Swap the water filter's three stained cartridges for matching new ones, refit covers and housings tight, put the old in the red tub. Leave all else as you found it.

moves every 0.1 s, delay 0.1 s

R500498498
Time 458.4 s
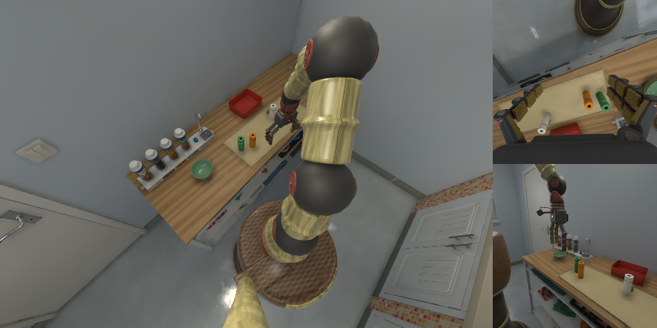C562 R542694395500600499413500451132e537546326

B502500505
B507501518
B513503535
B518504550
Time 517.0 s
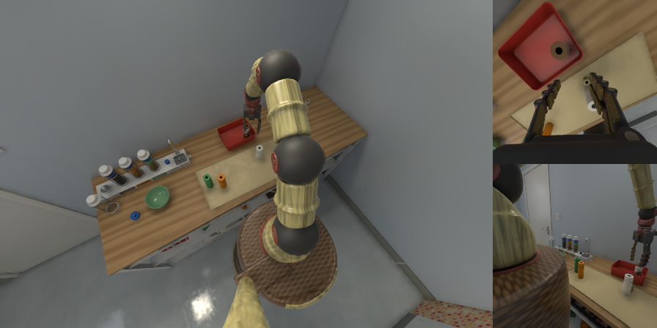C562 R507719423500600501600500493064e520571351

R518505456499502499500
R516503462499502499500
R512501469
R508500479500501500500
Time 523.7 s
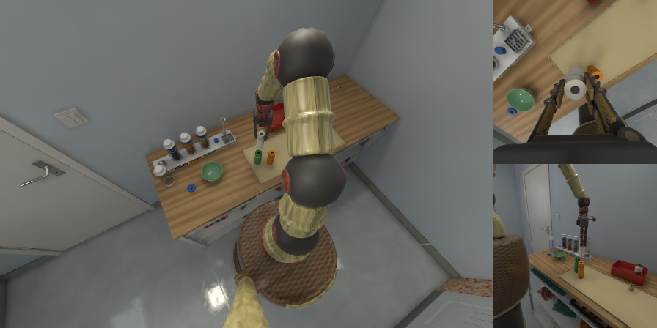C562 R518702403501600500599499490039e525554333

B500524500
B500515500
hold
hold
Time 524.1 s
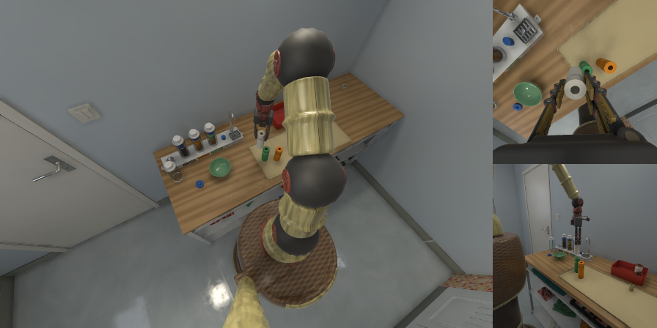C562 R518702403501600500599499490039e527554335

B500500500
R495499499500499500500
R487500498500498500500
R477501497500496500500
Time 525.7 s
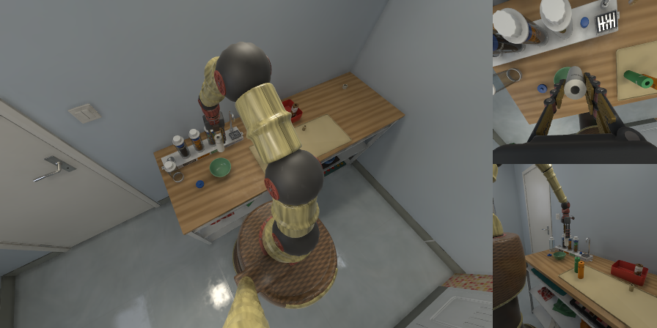C562 R454701394501600501594498533039e493559329

R448492489499491501500
R449493489500491501500
R449492489500491501500
R449493489500492501500
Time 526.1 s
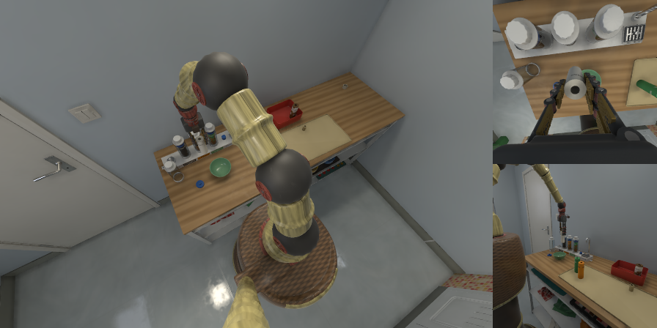C562 R431698389501600501589499546039e483562327

R449495490500492501500
R449499491500493501500
R448501493500493502500
R449506496500494501500
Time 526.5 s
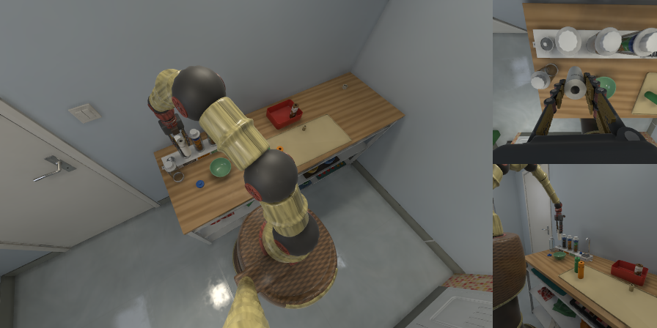C562 R408698385501600500583499555039e471570326

R450511499500495501500
R455520504500496501500
R462526509500497502500
R473528512
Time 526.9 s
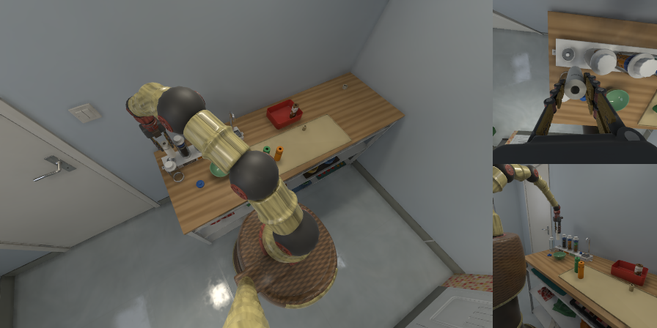C562 R387705386501600500579499562039e458587329

R484525513
R493517510
R499509506501501501500
R502502503
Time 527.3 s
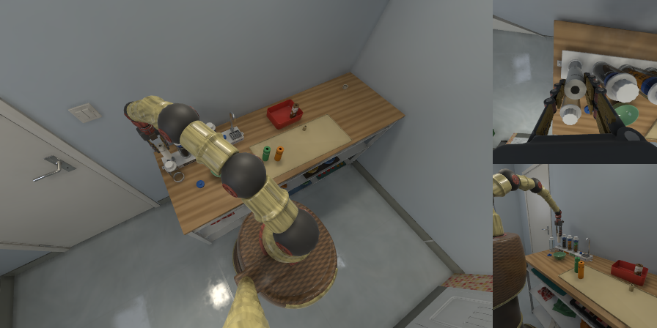C562 R380715390500600500578500562039e455597332

hold
hold
R501498500
R501499500
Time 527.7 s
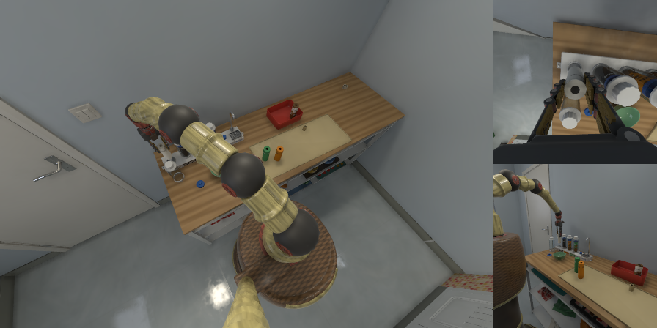C562 R380716391500600500579500562039e454598333

R501503499
R501508499
R502516499
R502521499
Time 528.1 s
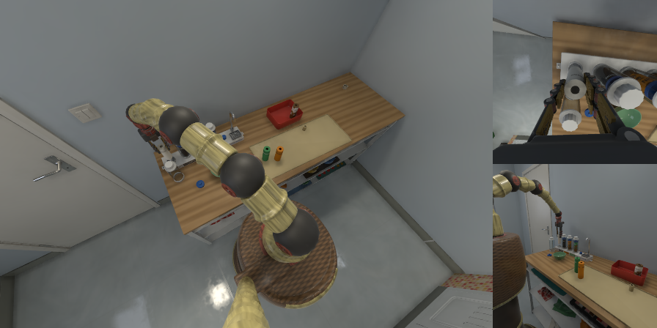C562 R379719391500600500579500562039e453601333

R502519499
R501511499
R502504499
hold
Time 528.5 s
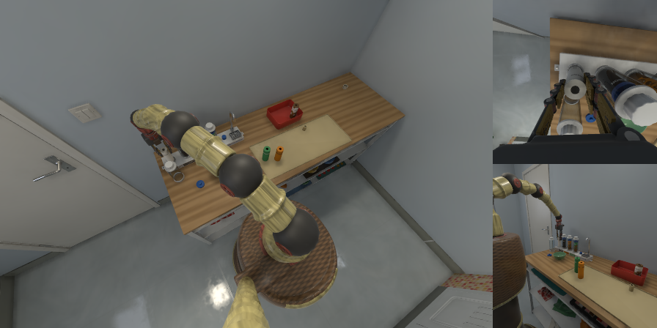C562 R379727391500600500579500562039e453605334

hold
hold
R502501499500500500519
hold
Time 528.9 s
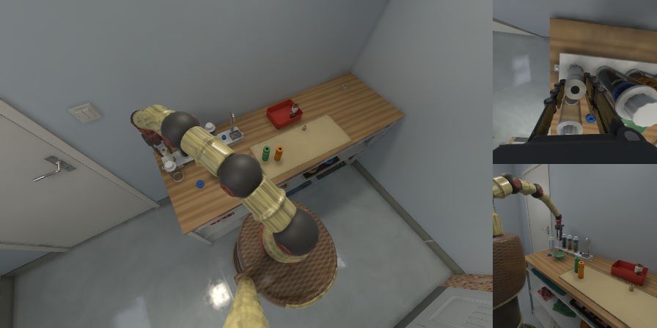C562 R379727391500600500579500562039e452606334

hold
hold
hold
hold
hold
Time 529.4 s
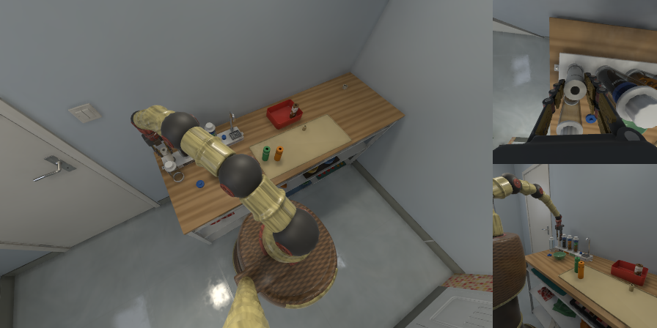C562 R379728391500600500579500562049e452606334

hold
hold
hold
hold
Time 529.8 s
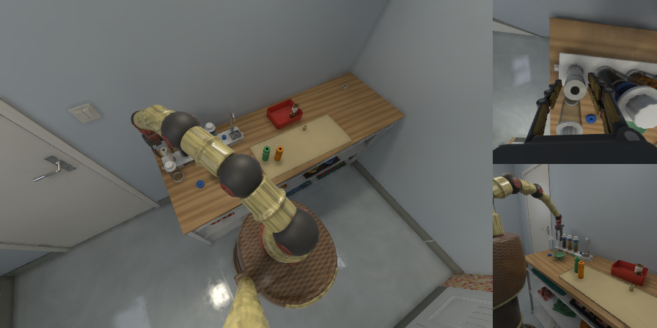C562 R379727391500600500579500562058e452606334

hold
hold
R503497500
hold
R503497500
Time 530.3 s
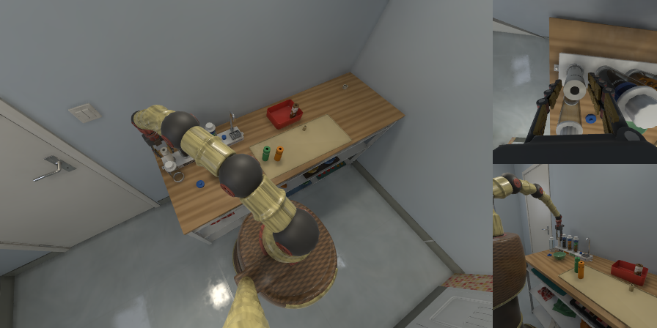C562 R380727391500600500579500562058e453605334

hold
hold
hold
R501493499500500500510
R501487499
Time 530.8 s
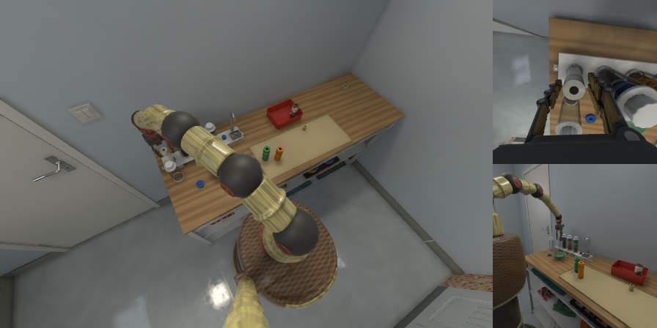C562 R380727391500600500579500562058e453605334

R502477500
R503469499
R502464497500499500500
R503465492
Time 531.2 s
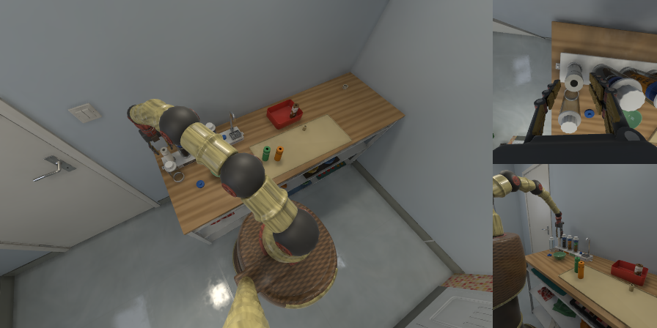C562 R380715391500600501579500562068e455597332

R508470483500499500500
R515475475500498500500
R527481469
R538487469
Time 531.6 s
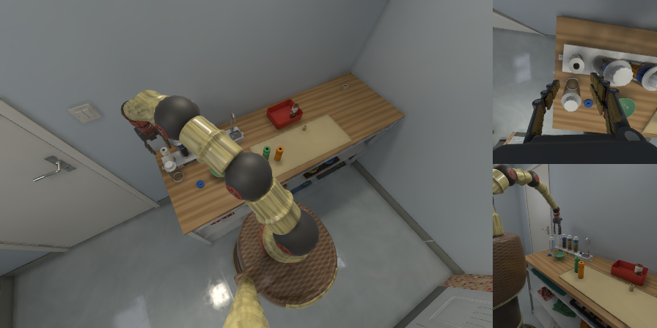C562 R386705381500600501577500564068e460581325

R547494473499501500500
R550501479499502499500
R549511482499503499500
R546520484500503499500
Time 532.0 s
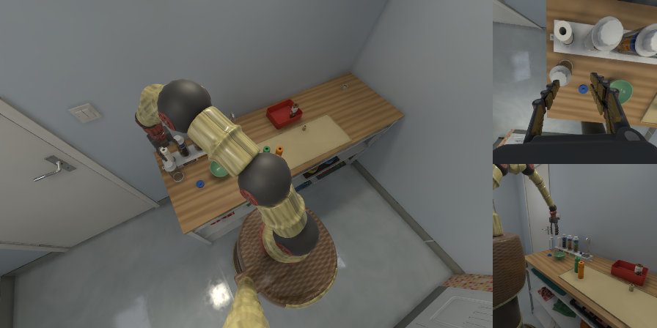C562 R406706372500600501579500562068e469569321

R542529484500502499500
R536535483
R530540483500501500500
R524543483500501500500
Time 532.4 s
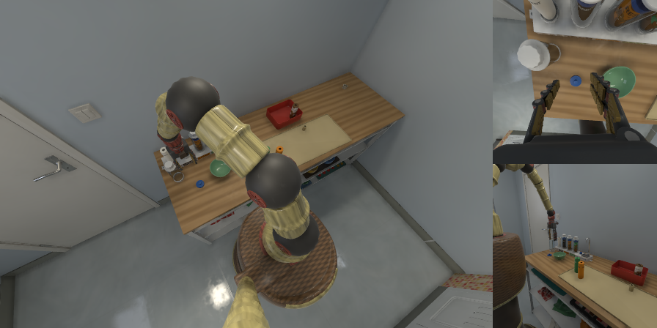C562 R421721365500600501580500560068e472570322

R518545483
R513545483500499500500
R508538485500498500500
R505530487
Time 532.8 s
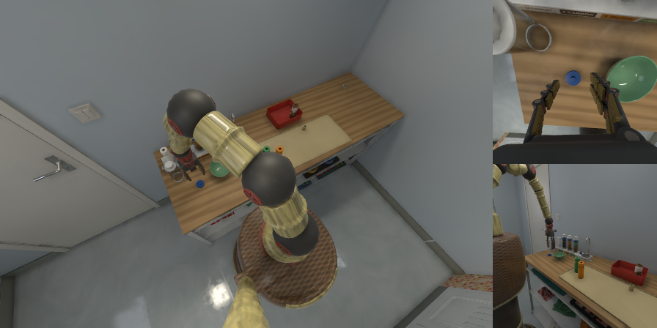C562 R427741358500600500580499561068e468581324

R503520492
R503512494500499500500
hold
R501499499
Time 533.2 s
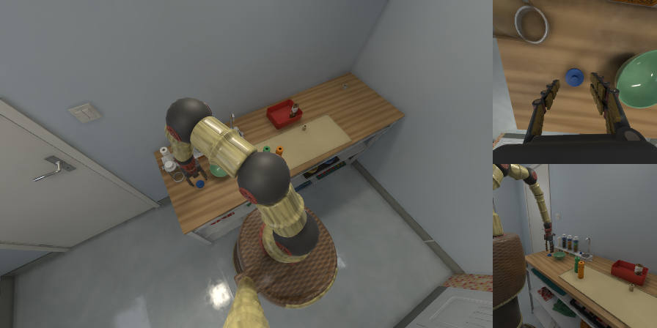C562 R428748355501600500579499562068e465585325

hold
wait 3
R500498500
hold
R501499500
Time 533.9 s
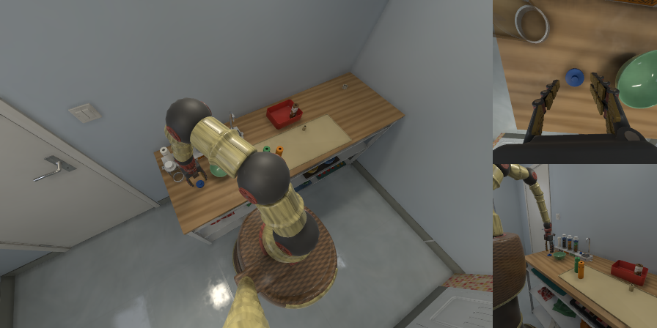C562 R427748355501600500579499562068e465585325

hold
R502498500
R502498500
R502502499
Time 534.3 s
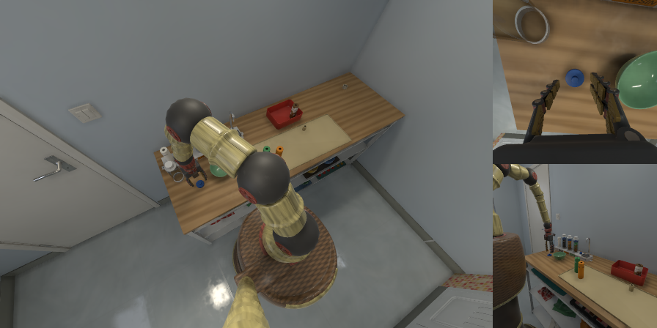C562 R427748355501600500579499562068e465585325

R502507498
R502515498
R502519499
R502517499
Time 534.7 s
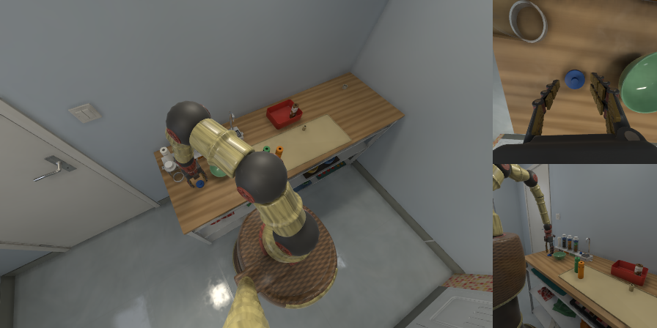C562 R428754355501600500579499562068e463590327

R501510500
R502504499
hold
hold
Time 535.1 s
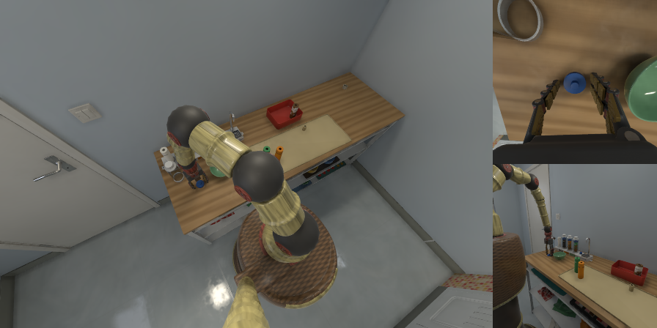C562 R428758355501600500579499562068e463593327

R502498500500500501460
R501498500500500501460
R501498500500500500460
hold
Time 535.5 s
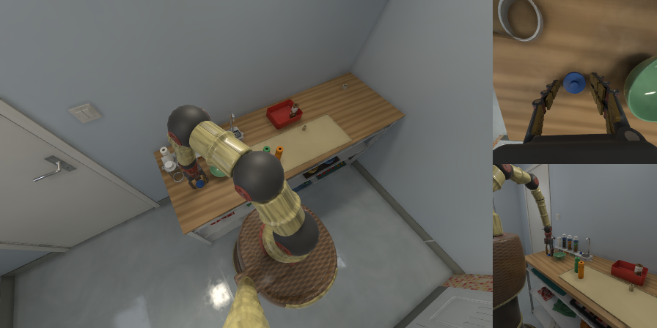C562 R428757355500600500579500562068e463593327

hold
R501498499500500500460
R502498499500500500460
R502498499500500500460
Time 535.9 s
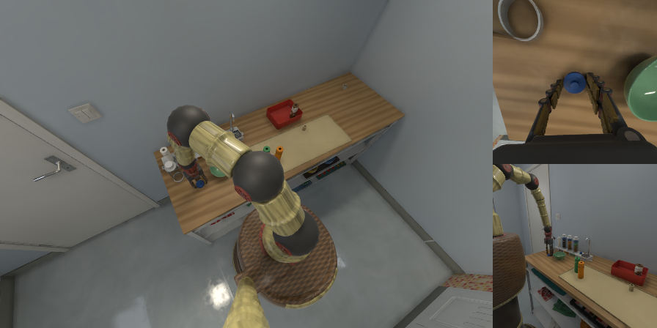C562 R428757355501600500579500562048e463593327

R501499500500500500490
R501499500500500500490
R501499500501500501490
hold
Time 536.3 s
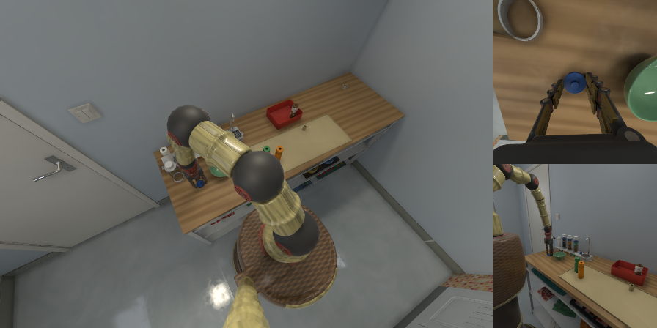C562 R428757355500600500579500562048e463593327

R501499499500500500500
hold
hold
R502499500
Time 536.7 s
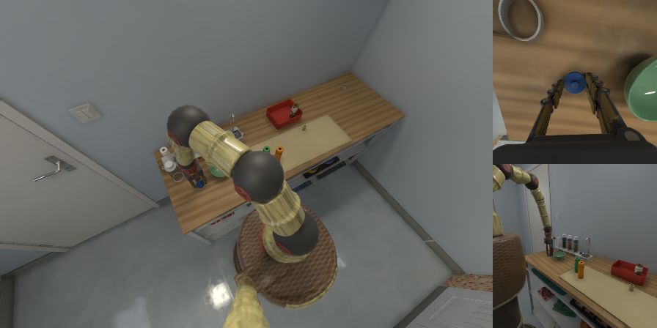C562 R428757355500600500579500562048e462593327

hold
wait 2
R501494499
R501489499
R501485501501500501500
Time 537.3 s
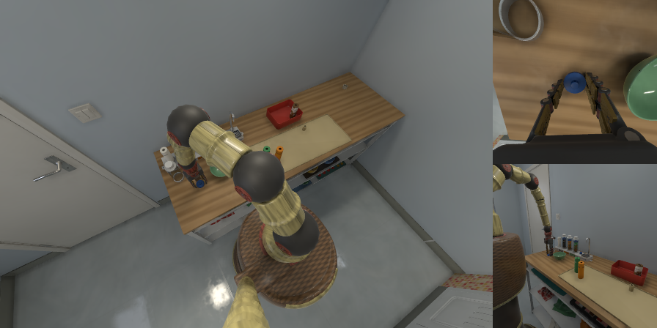C562 R428756355500600500579500562048e463591326

R501483502502501502500
R500475505503501502500
R499466508503502502500
R495456513503503502500
